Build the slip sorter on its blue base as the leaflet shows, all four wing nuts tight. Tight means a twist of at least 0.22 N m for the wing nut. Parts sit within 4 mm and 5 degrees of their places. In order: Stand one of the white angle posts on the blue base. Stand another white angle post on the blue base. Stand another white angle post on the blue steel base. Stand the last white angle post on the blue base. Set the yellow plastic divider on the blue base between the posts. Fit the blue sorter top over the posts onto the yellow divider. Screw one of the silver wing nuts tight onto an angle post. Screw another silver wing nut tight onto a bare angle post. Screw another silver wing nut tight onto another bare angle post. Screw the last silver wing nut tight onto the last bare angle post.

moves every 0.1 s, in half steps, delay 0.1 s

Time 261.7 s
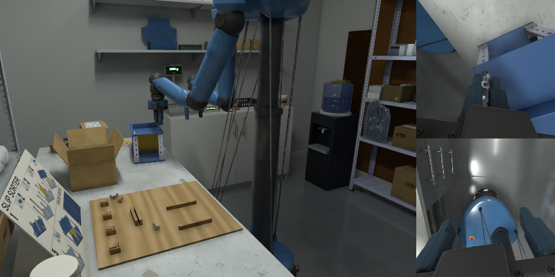C516 R480595704500600500579500561094e526558643 L436588629500600500405500531013e490546573

L500500502
L503506504500496500500
L503514508500490500500
L503518510500488500500
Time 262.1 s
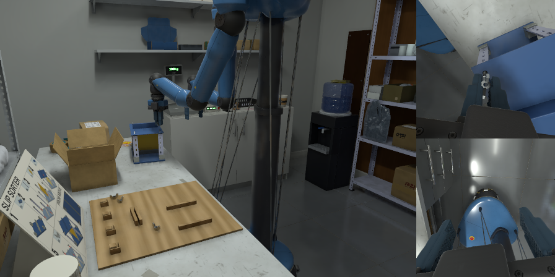C516 R480595704500600500579500561094e526558643 L436588629500600500405500530013e490546573

L503518508502490500500
L503516504502490500500
L500512502500484502500
L500508500500470500500
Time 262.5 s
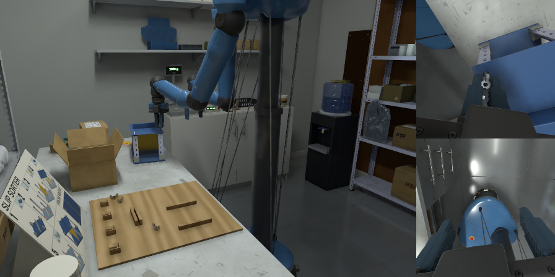C516 R480595704500600500579500561094e526558643 L437592631501600500402500522013e490546573

L500506500500454500500
L498504500500442500500
L500504500500436500500
L500502500500434500500
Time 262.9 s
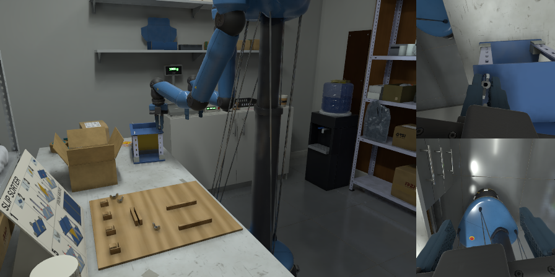C516 R480595704500600500579500561094e526558643 L437594631500600500401500489013e490546573

L500502498500438500500
L498502498500454500500
hold
L500500500500496500500
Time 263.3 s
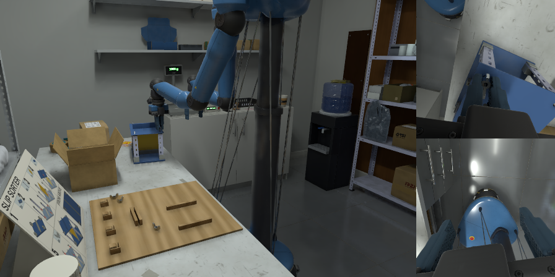C516 R480595704500600500579500561094e526558643 L436595631500600500415500447013e490546573

hold
hold
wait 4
L500508498
L502516498500504500500
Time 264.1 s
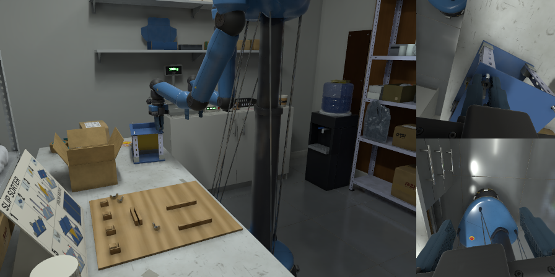C516 R480595704500600500579500561094e526558643 L436595631500600500416500446013e490546573

L502512500500530500500
L502504500500560500500
L502504500500590500500
L502504500500610500500
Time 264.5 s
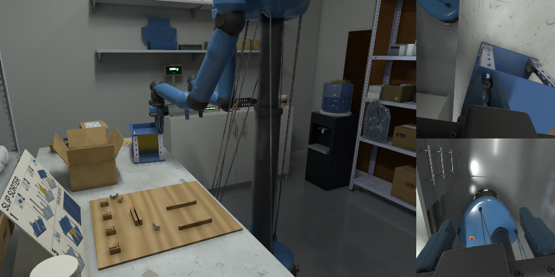C516 R480595704500600500579500561094e526558643 L437596631500600500406500467013e490546572

L502504500500616500500
L502504500500618500500
L502504498500618500500
L502504498500618500500
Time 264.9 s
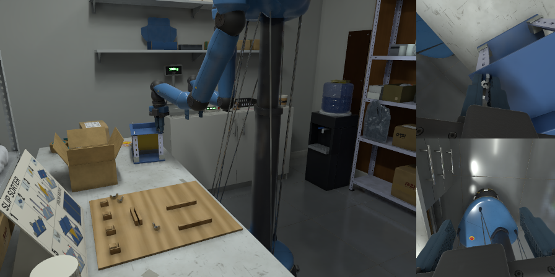C516 R480595704500600500579500561094e527558643 L437596631500600500413500549013e491546573

L502504498500620500500
L502504498500620500500
L502504498500618500500
L499504496500618500500
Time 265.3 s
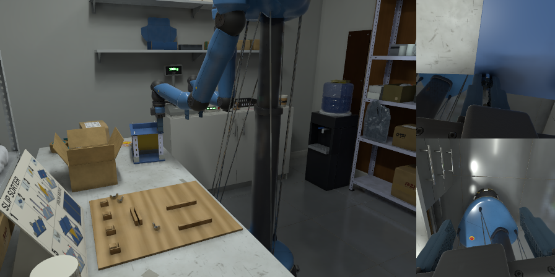C516 R480595704500600500579500561094e527558643 L437597630500600500484500599013e491546572

L499506496500618500500
L500506498500618500500
L500506498500618500500
L498506498500618500500
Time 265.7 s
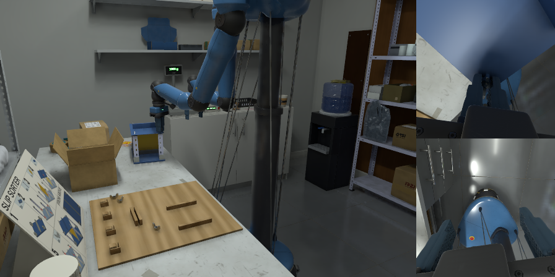C516 R480595704500600500579500561094e526558643 L437597630500600500567500574013e491547572

L498506498500620500500
L498506498500620500500
L498506498498618500500
L498506500498618500500
